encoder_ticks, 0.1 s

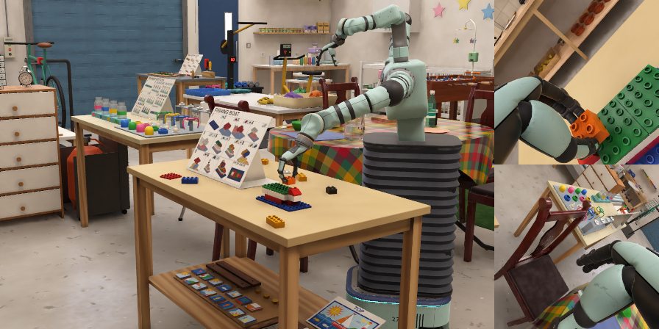R joints 28 147 2 126 136 -71 85, 372 -310 434, 0 0 -100, 91 -42 0, 81, tips 13 -10 103, 18 89 104, 3 90 105. L joints 10 91 -26 74 80 -45 61, 420 698 97, 0 0 -100, -70 -71 0, 26, tips 13 -19 104, 17 -57 105, 4 -58 105. Torso joints 250. Base. Camera 172 2652 563, 19 -96 -21, -98 -20 0
2365,3718,2075,3480,3598,1235,3020,81,13,-10,103,18,89,104,3,90,105,2166,3081,1751,2886,2954,1532,2739,26,13,-19,104,17,-57,105,4,-58,105,250,0,0,2048

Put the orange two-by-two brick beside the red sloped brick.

2365,3718,2076,3480,3599,1235,3020,81,13,-10,103,18,89,104,3,90,105,2171,3067,1749,2873,2949,1540,2724,11,14,-38,99,17,-45,101,3,-50,102,250,0,0,2048
